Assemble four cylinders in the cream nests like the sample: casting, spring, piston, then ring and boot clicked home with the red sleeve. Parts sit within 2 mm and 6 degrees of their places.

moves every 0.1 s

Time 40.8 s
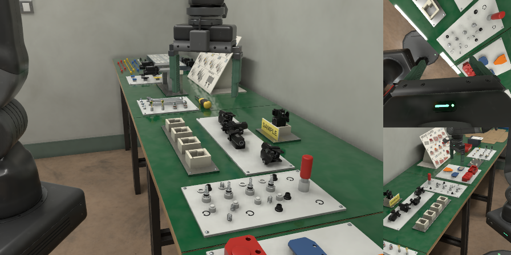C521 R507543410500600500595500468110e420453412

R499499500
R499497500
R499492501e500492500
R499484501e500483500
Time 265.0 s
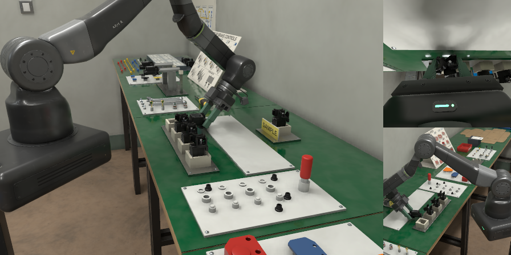C521 R510595513442577475541501409047e483483503

R505475506505503493500
R500484503508505488500
R496487500510506486500
R494487500510507486500
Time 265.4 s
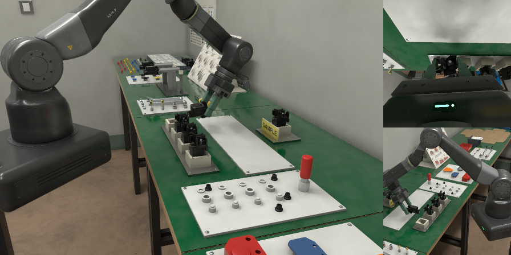C521 R511587515453587487535505406047e477470498

R493487500510507487500
R493487501510506487500
R493487501510506486500
R492487500510507486500
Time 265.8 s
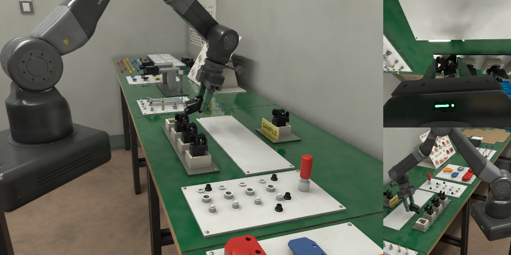C521 R508582515472596505527513405047e467455490

R492487500510507487500
R492487500511507488500
R493488500511506487500
R493488500511506487500
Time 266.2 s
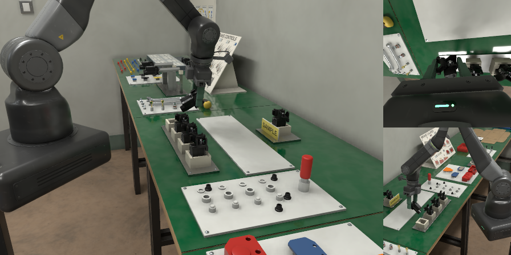C521 R505577515494597523521524405047e457445483

R492487500511507488500
R492487500511507488500
R493488500511506488500
R493489500510505489500
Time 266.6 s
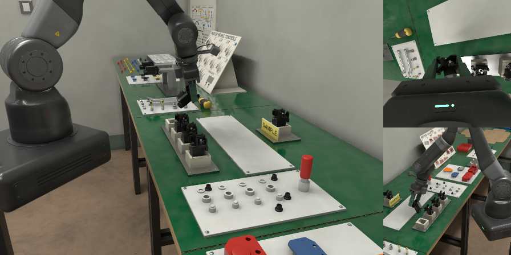C521 R502572516515591539517536408047e448438477

R495491500508504492500
R496494499505503495500
R498497499503501498500
hold
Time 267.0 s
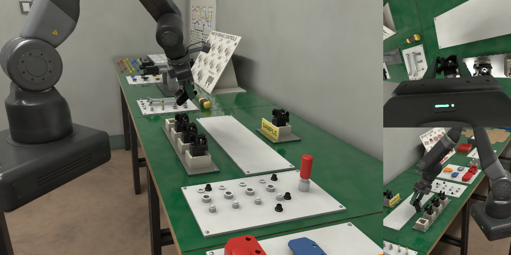C521 R501570515525586545516542411047e445436474

R500499500500500500500
R499499500
hold
R498499500500500499500
